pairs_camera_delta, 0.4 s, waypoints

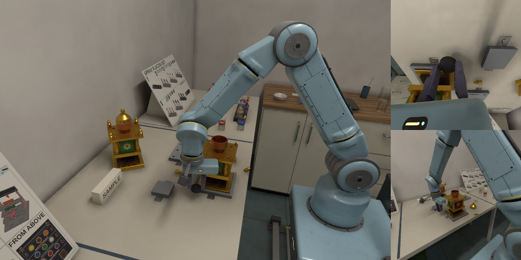R -12 169 810, -2 89 46, -100 -3 0, 30. Base. Camera 590, 3 -89 -46

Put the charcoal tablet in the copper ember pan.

position x=+14 y=-127 z=-49 grip=-9 | base forward=+0 left=+0 turn_left=+0.0
